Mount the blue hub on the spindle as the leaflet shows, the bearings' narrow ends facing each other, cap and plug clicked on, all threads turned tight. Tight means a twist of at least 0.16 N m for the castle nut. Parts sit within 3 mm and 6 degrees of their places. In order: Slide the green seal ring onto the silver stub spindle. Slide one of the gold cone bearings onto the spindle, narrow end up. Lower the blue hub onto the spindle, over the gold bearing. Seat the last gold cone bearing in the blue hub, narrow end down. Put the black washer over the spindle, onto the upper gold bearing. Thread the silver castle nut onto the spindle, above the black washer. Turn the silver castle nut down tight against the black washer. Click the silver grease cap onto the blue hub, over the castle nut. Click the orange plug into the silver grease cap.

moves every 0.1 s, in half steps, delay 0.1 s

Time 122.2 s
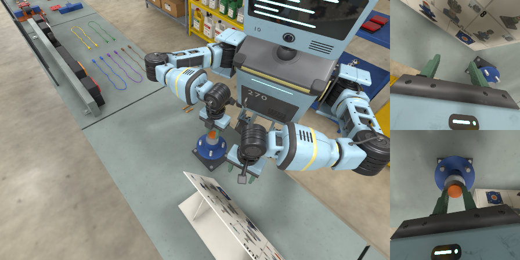C553 R518679380500600500580500440032e461632432 L540672331500600499416500554068e617621325

hold
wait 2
R500496502500500500512
hold
hold
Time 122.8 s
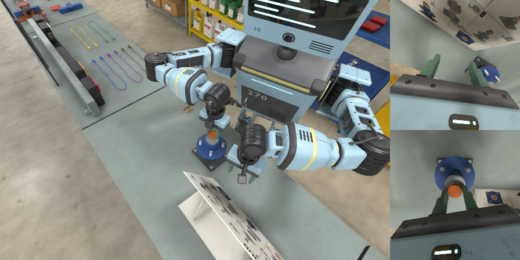C553 R518678380500600499580500440044e461631432 L540671332500600499416500555068e617621325

hold
hold
hold
R500486500
R500470502
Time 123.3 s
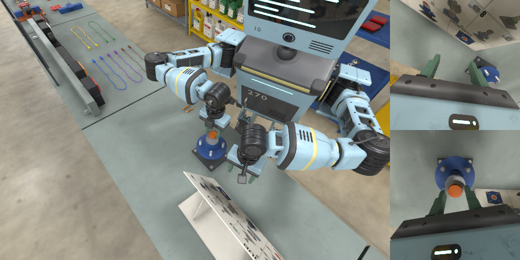C553 R518677380500600500580500440044e461631432 L540671332500600499416500554068e617621325

R497452510
R491442525502500500526
R484446545
R478460564
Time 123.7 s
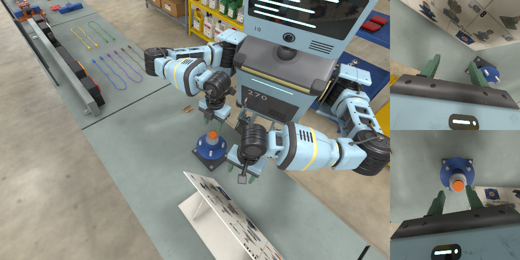C553 R517666385500600500580500440064e460626436 L540671331500600499416500554068e617621325

R476470574e477488568
R476474574e480486571
R482480557
R489490536
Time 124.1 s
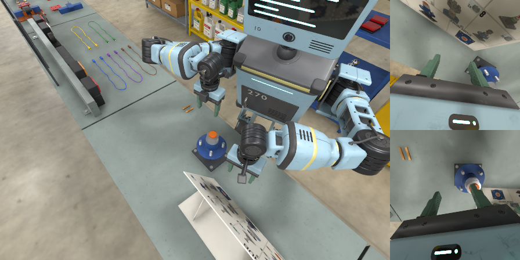C553 R512660400500600500580500440070e456624450 L540672332500600499416500554068e617621325

R494494515500500500500
hold
R500500500
hold
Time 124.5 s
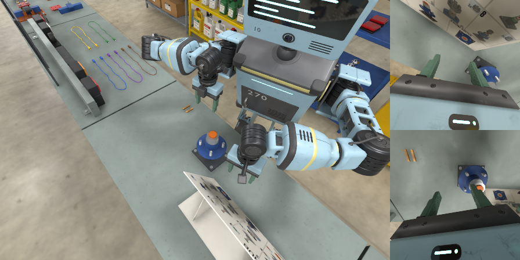C553 R511659402500600500580500440070e456624452 L540671331500600499416500554068e617621325

hold
hold
hold
hold
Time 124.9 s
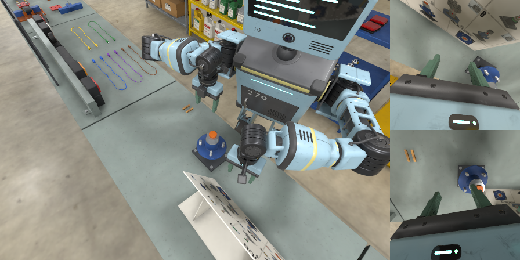C553 R511659402500600500580500440070e456624452 L540671332500600499416500554068e617621325

hold
hold
hold
hold
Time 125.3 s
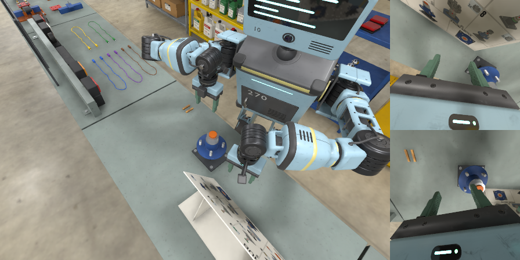C553 R511659402500600500580500440070e456624452 L540671332500600499416500554068e617621325

done
